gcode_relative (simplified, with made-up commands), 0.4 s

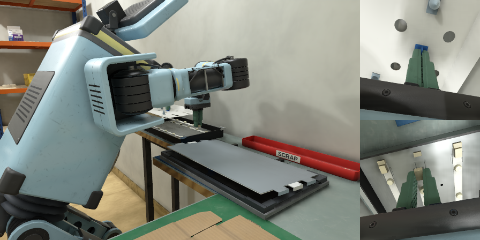R 518 -2 71, 0 -1 -100, -100 7 0, 11. L 573 302 102, 0 0 -100, 100 -7 0, 0. Base. Camera -221 -806 332, 61 77 -22, 78 -62 -2

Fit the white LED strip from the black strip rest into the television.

T1 G91 G1 X0.1 Y-0.7 Z-27.3 A0.0 B0.0 C0.0 S7.6
T2 G91 G1 X0.0 Y0.0 Z0.0 A0.0 B0.0 C0.0 S0.0
